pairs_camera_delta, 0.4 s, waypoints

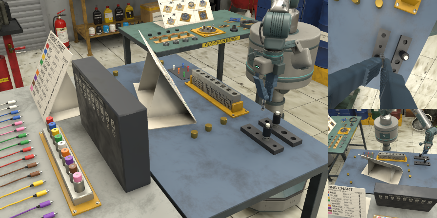R 350 -41 1173, 2 87 50, 88 -26 41, 3. Base. Camera 726, -2 -87 -50

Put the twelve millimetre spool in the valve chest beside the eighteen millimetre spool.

position x=-58 y=-72 z=+114 rotation rx=+0.5 ry=+0.0 rz=+0.0 grip=-3 | base forward=+0 left=+0 turn_left=+0.0
